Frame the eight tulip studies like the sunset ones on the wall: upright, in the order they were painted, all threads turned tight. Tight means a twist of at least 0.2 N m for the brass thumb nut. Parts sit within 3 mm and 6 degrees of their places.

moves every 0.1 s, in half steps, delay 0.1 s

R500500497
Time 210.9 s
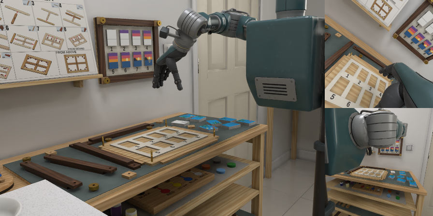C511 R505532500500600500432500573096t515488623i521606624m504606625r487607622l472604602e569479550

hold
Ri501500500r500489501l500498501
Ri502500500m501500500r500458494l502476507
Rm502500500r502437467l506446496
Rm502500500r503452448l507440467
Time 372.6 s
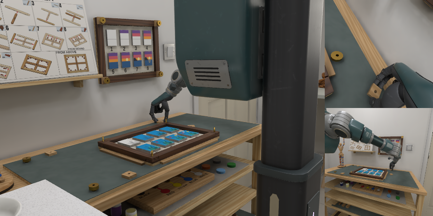C511 R495584598500600500403500522028t515521625i524565626m506564626r490540566l479539560e571516535

Rt500515497i499497498m500494498r500500497l501500497
Rt501517496i499495498m500493497
R500500493500502500500r500500497l501501497
R502494486500506500500t501516497r500500497
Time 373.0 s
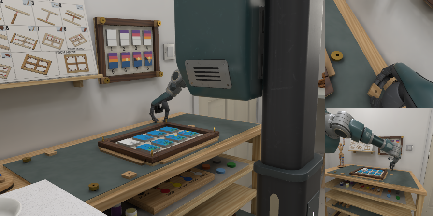C511 R495584598500600500403500523025t515523625i523565625m506563625r490540564l479539557e571516535

R506484474500512500500t501515497r500500497l501500498
R513466456502522499500r500500497l500500498
R517452438502530499500
R520442426501538502500r500501497l500500498
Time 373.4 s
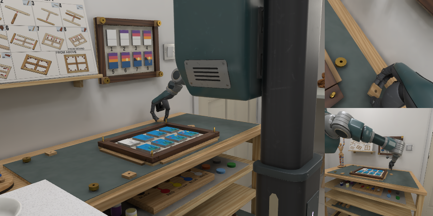C511 R497580592501600500406501534025t515524625i523565625m506563626r490540560l479540554e579513535

R520440419498542501500
R517456421498540501500r500501498l500501498
R514480428498538501500
R512502445498528501500r500501498
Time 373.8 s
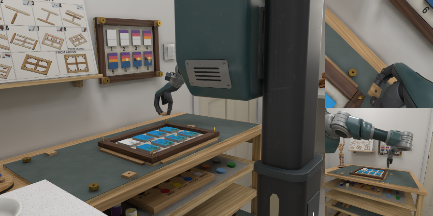C511 R501570576501600501419500559025t515524625i523565625m506563626r490541557l479540552e595505533

R507510465498518501500
R504508482499510498500r499501499l500501499
hold
hold
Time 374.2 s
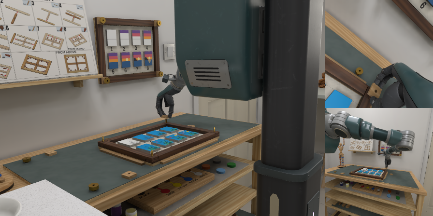C511 R502571570501600500427501568025t515524625i523565625m506563626r490542556l478541551e598505531

hold
R499500498500494500500
R498502501501488502500
R498502501501490502500
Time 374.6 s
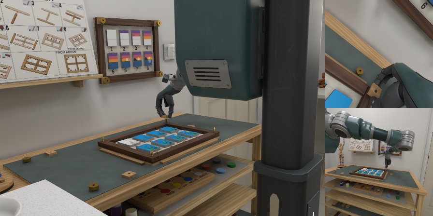C511 R502572570501600500425501566025t515524625i523565625m506563626r490542556l478542551e598505531

R500504500500494500500
R500506497500496500500
R499510496
R499516496
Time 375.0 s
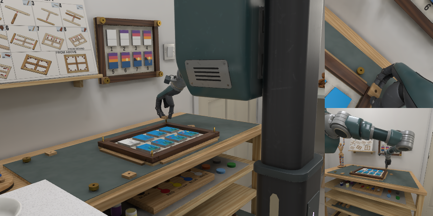C511 R502573570500600500422500563025t515524625i523565625m506563626r490542556l478542551e598505531

R500520497
R500518497
R500512497
R499506496
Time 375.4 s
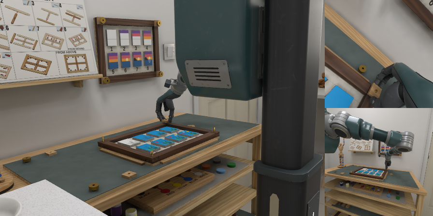C511 R502577570500600500422500563025t515524625i523565625m506563626r490542556l478542551e598506531

hold
hold
Rt501511498i500496499m499494498r500501500
Rt500504500i500499500m500498500r500501500
Rt500499500i500501500m500501500r500499500
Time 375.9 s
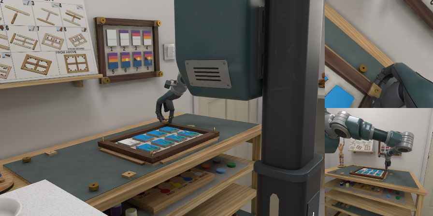C511 R502577570500600500422500563026t515524625i524565625m506563626r490543556l478542551e597507531

Rt500499500i500501500m500501500r500499500
Rt500498500i500502500m500502500
Rt500498500i500502500m500502500
Rt500494500i500506500m500507500r500500501l500499501
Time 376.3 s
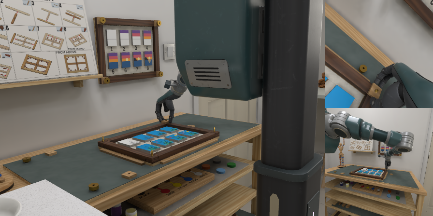C511 R502577570500600500422500563030t515522625i524567625m506566626r490542556l478542551e597507531

Rt500494499i500506500m500509499r500498503
Rt500494499r500499506l500499504
Rt500497499i500502500r500499504l501499503
Rt500501500l501499506
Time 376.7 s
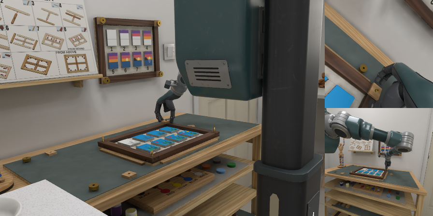C511 R502577570500600500422500563043t515516624i524573625m506575625r490540561l478540554e597507531

R500490497t500504500r500500502l501499504
R502482499m500499500r500500502l501500504
R510466497500492500500r500500502l500500502
R522456496500484500500r500500502
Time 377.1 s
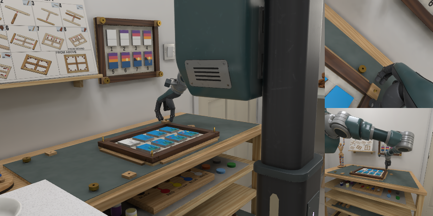C511 R502575570500600500422500562041t515519624i524574625m506575625r490540563l479539559e598506531

R542458497500470500500r500500502
R557472493500458500500r500500502
R570492494500450500500
R575510495500444500500
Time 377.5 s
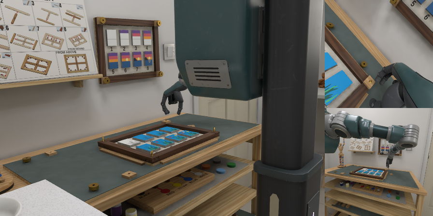C511 R512568570500600500409500542040t515519624i524574625m506574625r490540566l478539559e606501528

R574528496500444500500
R565538495500448500500
R550534494500460500500
R534522495500474500500
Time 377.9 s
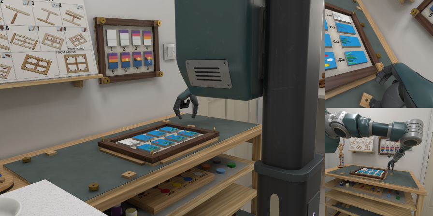C511 R527575569501600500400501506040t515519624i524574625m506574625r490540566l478539559e612498525

R519510496500486500500
hold
hold
hold
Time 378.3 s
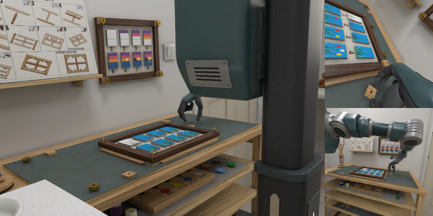C511 R530577569500600499400500497040t515519624i524574625m506574625r490540566l478539559e612499525

R498506497
R498514497
R498520497
R499522498
R500522497
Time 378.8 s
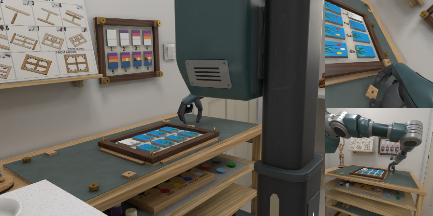C511 R530579569500600499400500497040t515519624i524574625m506574625r490540566l478539559e612500525

R500522497
R499514496
R500508497503500500500
R500502497
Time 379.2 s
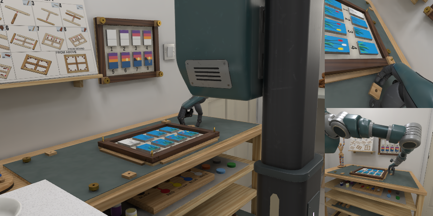C511 R530584569500600499400500497040t515519624i524574625m506574625r490540566l478539559e610501526

hold
hold
Rt500504500i500495500m500495500
hold
Rm500495500
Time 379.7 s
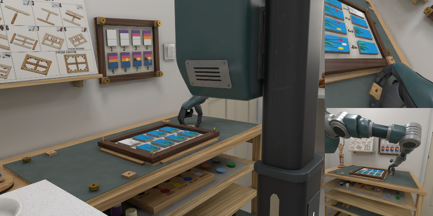C511 R530584569500600500400500497038t515520624i524574625m506573625r490540566l478539559e611501525

Rt500503500i500495500m500495500
Rt500503500i500495500m500495500
Rt500503500i500494500m500495500
Rt500498501i500494500m500501500
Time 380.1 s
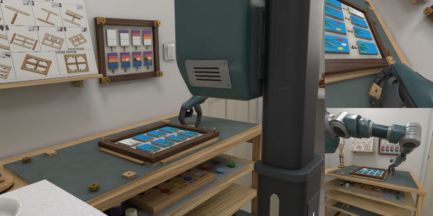C511 R530584569500600500400500497030t515523624i524570626m506566625r490540566l478539559e610501525

Rt500498500i499493499
Ri499492499m500501500
Rt500502500i499498500m500499500
Rt500508499i500497499m500497499r500500499l501500499
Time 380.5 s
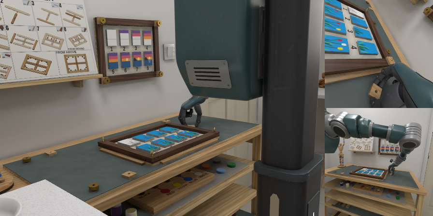C511 R529584569500600500400500497029t515522624i524565626m506567625r490540566l478539559e610501525

Rt501513498i499496498m500495498r500500497l501500497
Rt501513497i499494498m500495498
Ri499493498r500500497l501500497
R500498497r500500497
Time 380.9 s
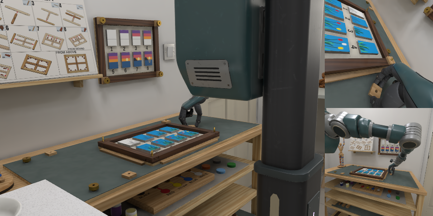C511 R530584569500600500400500497026t515524624i524565625m506565625r490540563l479539557e611501525

R500492497t501511498l500500498
R503478490500496500500r500500497l500500498
R508462480500490500500
R513450461500482500500r500501497l500501498
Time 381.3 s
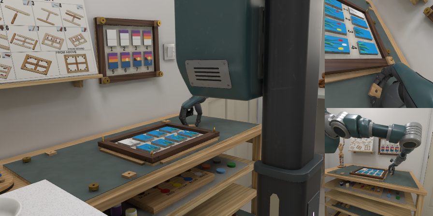C511 R530583569500600500400500496026t515524624i524565625m507565625r490540560l479539554e611501525

R523444439500470500500
R533448419500460500500
R539462407500452500500r500501499l500501499
R543478399499448498500
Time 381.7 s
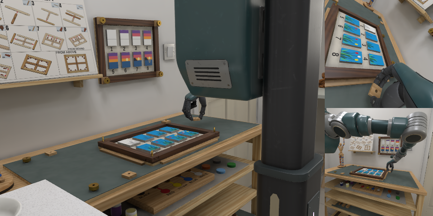C511 R535572558500600501403500476026t515524624i524565625m507565625r490541558l479540552e618494521

R544490397499446498500
R540498402499450498500r499501499l500501499e524480478
R536500410500454500500e521488482
R529504427498462501500
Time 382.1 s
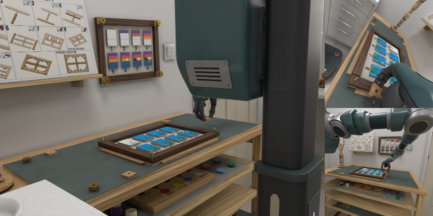C511 R544569537501600501418501443026t515524624i524565625m507565625r490542557l478542551e624487516

R521512450498474501500
R512518469499486498500
R503510488499494498500
R499502496
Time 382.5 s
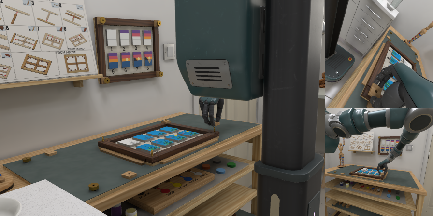C511 R548571526500600501431500427026t515524624i524565625m507565625r490542556l478542551e626486513

hold
hold
R499500498500502500500
hold
R498502497500502500500
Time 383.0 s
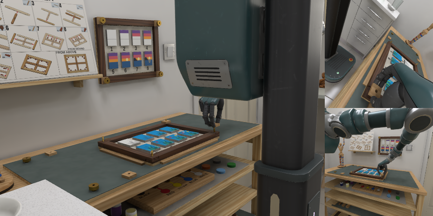C511 R548571526500600500432500427026t515524624i524565625m507565625r490542556l478542551e626486514

R499504496
R499506496500502500500
R500510497
R499516498
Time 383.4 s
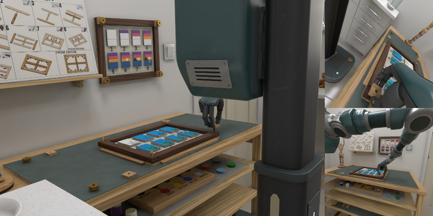C511 R548572526500600500431500428026t515524624i524565625m507565625r490542556l478542551e626486514

R499518498
R500516497
R500514497
R500508497
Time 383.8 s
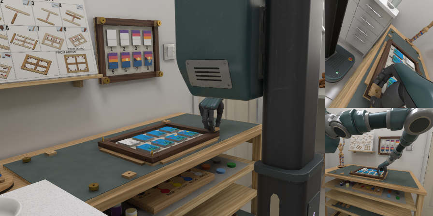C511 R548576526500600500431500428026t515524624i524565625m507565625r490542556l478542551e625487515

hold
hold
Rt501506499i500497499m500497499
Rt501500500i500499500m500499500
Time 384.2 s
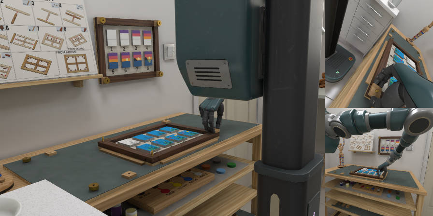C511 R548577526500600500431500428026t515524624i524565625m507565625r490542556l478542551e625488515

Rt500499500i500501500m500501500
Rt500499500i500502500m500502500
Rt500498500i500503500m500503500
Rt500498500i500503500m500503500
Rt500496500i500507500m500506500r500500503l501498502
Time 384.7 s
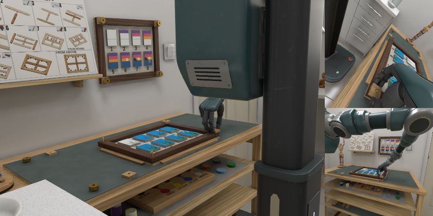C511 R548577526500600500431500428030t515522624i524567625m507567625r490542556l478542551e625488515

Rt500498500m500506500r500499504l500499503
Rr501497504l501498505
Rr500499505l500499504
R499496498r500500504l500500502
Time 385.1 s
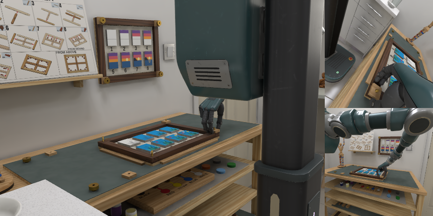C511 R548577526500600500431500428039t515519624i524574625m507574625r490541560l478540554e625488515

R499488498r500501503l500500502
R494474492r500500502
R487460482r500500502l500500502
R473458466500498500500l501500501
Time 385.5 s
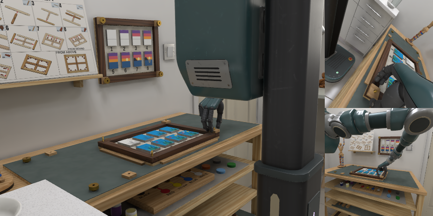C511 R548575526500600500431500428040t515519624i524574625m507574625r490540564l478540558e625487515

R457466447l501500501
R442478431500498500500
R430490420500498500500l500499501
R425496414500498500500
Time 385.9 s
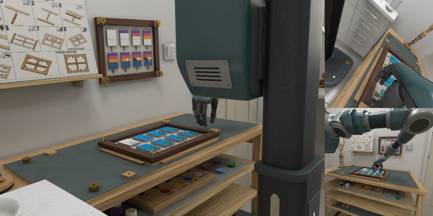C511 R540568516500600500431500427040t515519624i524574625m507574625r490540566l479540559e625487515

R424498412500498500500
R425500411500498500500
R424500409500498500500
R423498410498498501500
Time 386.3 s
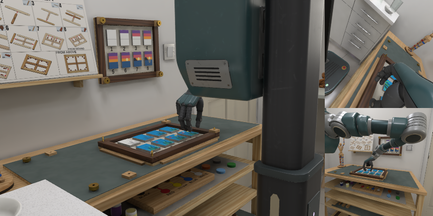C511 R524567498501600500433501426040t515519624i524574625m507574625r490540566l478539560e615497523

R424498412500498503500
R425500411500498500500e401558534
R425500411500496500500e387556528
R424498412
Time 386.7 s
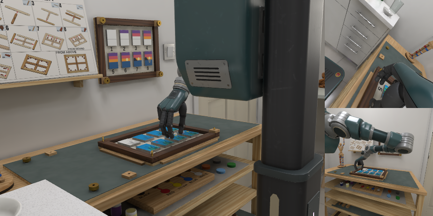C511 R508567480500600500434500425040t515519624i524574625m507574625r490540566l478539560e596510531

R425498411500498500500
R425504411
R425514411500498500500
R431526414
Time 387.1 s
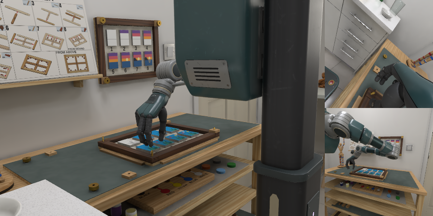C511 R492568462501600500436501423040t515519624i524574625m507574625r490540566l478539560e568522533

R438536424500498503500
R451538439
R467528457
R482516476500498500500
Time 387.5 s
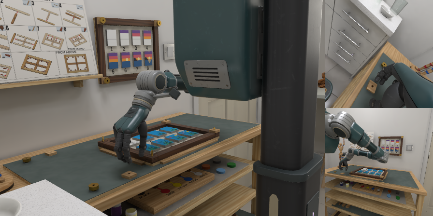C511 R479574447500600500437500423040t515519624i524574625m507574625r490540566l478539560e548533526

R492506489
hold
hold
hold
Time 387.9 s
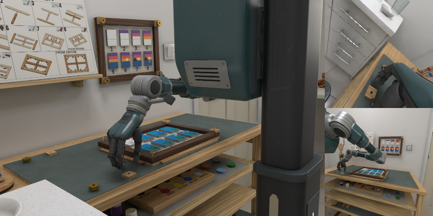C511 R476576444500600500437500422040t515519624i524574625m507574625r490540566l478539560e545535523

R500506500
R499514498
R499520498501500502500
R499522498
R500524497
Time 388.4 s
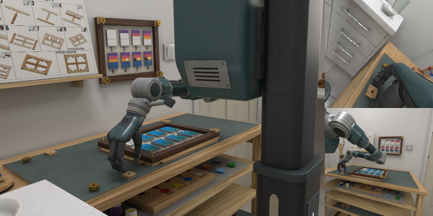C511 R476579444500600500437500422040t515519624i524574625m507574625r490540566l478539560e545536523

R500524497
R500518497
R499510498
hold
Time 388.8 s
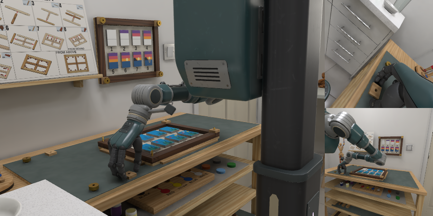C511 R476583444500600500437500422040t515519624i524574625m507574625r490540566l478539560e547538522

Ri499500500
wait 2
Rt500505500i500495500m500495500
hold
Rt500505500i500495500m500495500
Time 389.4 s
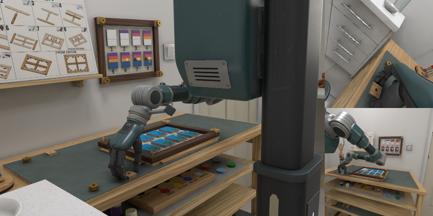C511 R476584444500600500437500422036t515521625i524572625m507572625r490540566l478539560e547538522

Rt500505500i500495500m500495500
Rt500505500i500495500m500495500
Rt500506500i500495500m500495500
Rt500502499i500499500m499500500
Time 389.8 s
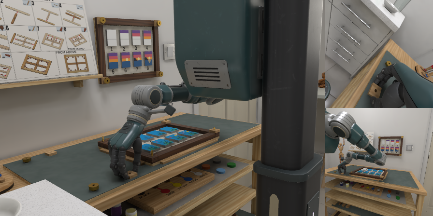C511 R476584444500600500437500422027t515523625i524566626m507566625r490540566l478539560e547538522

R500502497t500507498i500498499m500499499
Rt501512497i499496498m500497498r500500497l501501498
Rt501514497i499494498m500495498
R500496497r500500497l501500497
R500490497r500500497l501500498
